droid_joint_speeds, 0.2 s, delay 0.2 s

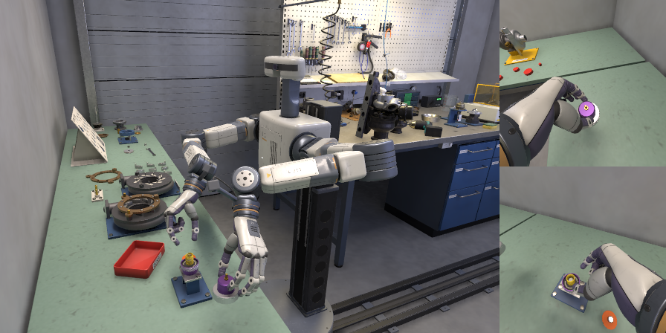R joints 87 -12 -87 70 -130 58 -81, 563 302 976, -4 55 -84, 100 6 0, 21, tips 15 21 124, 15 71 125, 6 43 74, -10 40 66, -22 39 60. L joints -28 109 22 106 60 -80 139, 533 552 1010, 48 4 -87, 13 -99 3, 41, tips 16 -22 125, 21 -68 126, 4 -88 125, -12 -89 122, -27 -88 109. Torso joints 636. Base. Camera 767 1129 1503, -41 -84 -35, -90 43 2

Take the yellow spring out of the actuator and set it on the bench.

[-0.12, -0.13, -0.10, -0.19, -0.11, -0.12, 0.04, 0.81, 0.000, -0.010, 0.003, 0.001, 0.011, 0.003, 0.000, 0.005, 0.002, 0.000, 0.000, 0.000, 0.000, 0.000, 0.000, 0.00, 0.00, 0.00, 0.01, 0.00, -0.01, 0.01, 0.72, 0.000, 0.000, 0.000, 0.000, 0.000, 0.000, 0.000, 0.000, 0.000, 0.000, 0.000, 0.000, 0.000, 0.000, 0.000, 0.000, 0.000, 0.000, 0.00]
